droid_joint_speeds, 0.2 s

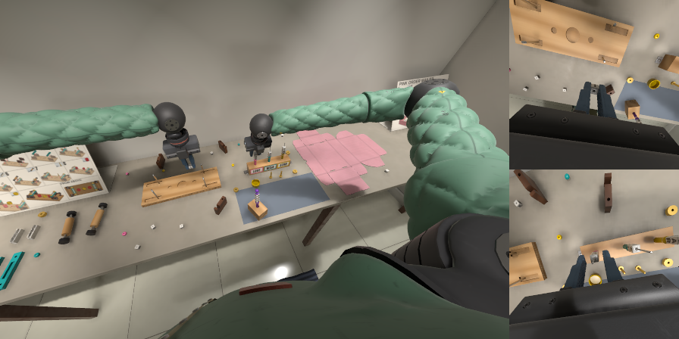R joints 86 53 -104 121 -120 71 -104, 700 -207 132, 32 0 -95, -1 -100 -1, 31. L joints 92 40 -101 120 86 -81 81, 636 81 207, 0 0 -100, 0 -100 0, 13. Torso joints 722. Base. Head -17 49. Camera 139 -25 698, 62 -20 -76, -30 -95 0

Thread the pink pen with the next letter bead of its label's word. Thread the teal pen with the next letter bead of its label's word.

[0.01, 0.00, 0.00, 0.00, 0.01, 0.00, -0.01, 0.71, 0.00, -0.01, 0.00, 0.00, 0.00, 0.00, 0.00, 0.92, 0.000, 0.000, 0.000, 0.00, 0.00, 0.00]
